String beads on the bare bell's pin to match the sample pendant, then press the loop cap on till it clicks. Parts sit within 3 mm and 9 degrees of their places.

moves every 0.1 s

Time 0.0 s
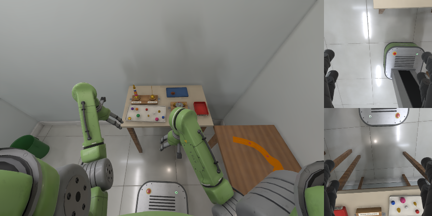C555 R520647298500600500400500504126t518426647i518574647m482574647r482426647e554612235 L426647329500600500600500496126t518574647i518426647m482426647r482574647e448610260

R500499499 L500499499
B503504500
B510515500
B519529500
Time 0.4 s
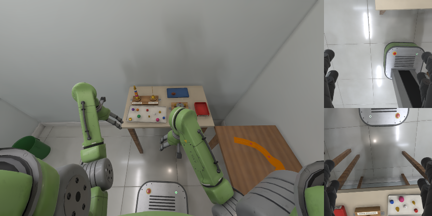C554 R519647299499600500400499504126t518426647i518574647m482574647r482426647e553612236 L425646330499600501600501496126t518574647i518426647m482426647r482574647e447610261

R495501503 B525537500
B525538501
B520530501
B511517500
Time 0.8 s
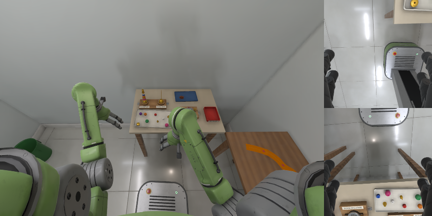C555 R521648297501600499400501504126t518426647i518574647m482574647r482426647e559612231 L428649328501600499600499496126t518574647i518426647m482426647r482574647e453610256

hold
hold
hold
hold
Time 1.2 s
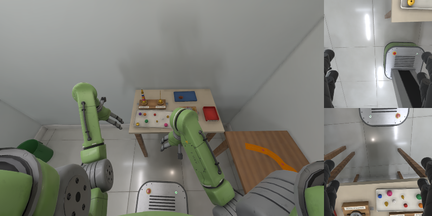C554 R519647298499600500400499504126t518426647i518574647m482574647r482426647e552613236 L426646330499600501600501496126t518574647i518426647m482426647r482574647e446610261

hold
hold
hold
hold
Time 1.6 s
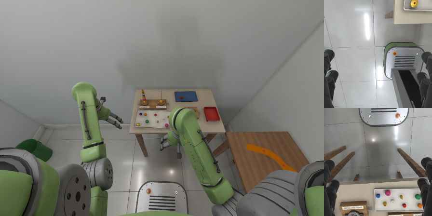C555 R520647298500600499400500504126t518426647i518574647m482574647r482426647e555612234 L427648329500600500600500496126t518574647i518426647m482426647r482574647e449610259

hold
R504499498 L505498497t500499500i500501500m500501500r500499500
R508500507500502500500 L512503501502501500500t500494500i500506500m500506500r500494500
R513500518500505500500 L521507506504501499500t500488500i500512500m500512500r500488500
